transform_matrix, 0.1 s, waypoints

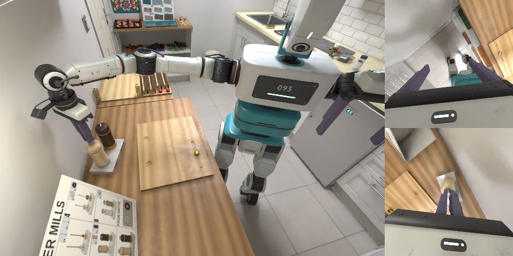R 410 -686 194, -2 0 -100, -23 -97 0, 9. L 346 138 381, 0 0 -100, 0 -100 0, 128. Base. Camera 761 -215 719, -69 -13 -71, -22 97 4
right matrix: 0.972 -0.233 -0.020 0.410 -0.233 -0.973 0.000 -0.686 -0.019 0.004 -1.000 0.194; gripper: 0.009
left matrix: 1.000 0.000 -0.001 0.346 0.000 -1.000 0.001 0.138 -0.001 -0.001 -1.000 0.381; gripper: 0.128
base: 0.000 0.000 0.000

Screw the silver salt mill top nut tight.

right matrix: 0.971 -0.239 -0.021 0.409 -0.239 -0.971 -0.004 -0.681 -0.019 0.009 -1.000 0.207; gripper: 0.010
left matrix: 1.000 0.000 0.000 0.345 0.000 -1.000 0.000 0.140 0.000 0.000 -1.000 0.382
